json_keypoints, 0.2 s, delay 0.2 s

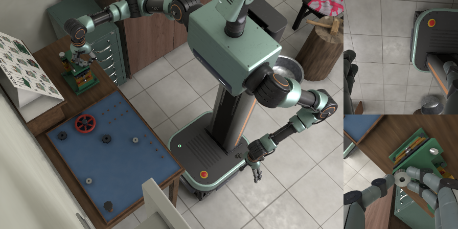R 446 -499 982, 0 0 -100, 78 -62 0, 17, tips 0 -17 145, 12 16 146, -12 17 146. L 93 310 714, 0 0 -100, 0 -100 0, 126, tips 0 75 145, 12 -74 147, -12 -74 147. Base. Camera 787 543 2446, -30 -35 -89, -79 62 2
{"right": {"points": [445.6, -499.0, 1102.3, 431.6, -487.3, 982.3, 460.2, -510.1, 982.3], "thumb": [0.0, -17.2, 144.5], "index": [11.5, 16.4, 145.7], "middle": [-11.5, 16.5, 146.1]}, "left": {"points": [92.9, 309.9, 834.0, 92.6, 236.9, 713.9, 92.6, 383.0, 714.0], "thumb": [0.0, 75.1, 145.4], "index": [11.5, -74.1, 146.5], "middle": [-11.5, -74.1, 146.5]}, "base": [0.0, 0.0, 0.000]}

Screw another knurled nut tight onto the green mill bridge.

{"right": {"points": [447.3, -499.0, 1101.9, 447.2, -488.0, 982.0, 446.4, -509.3, 981.9], "thumb": [0.0, -8.4, 141.6], "index": [11.5, 9.2, 143.6], "middle": [-11.5, 9.1, 143.7]}, "left": {"points": [92.5, 309.8, 834.0, 92.4, 236.8, 714.0, 92.4, 382.9, 714.1]}}
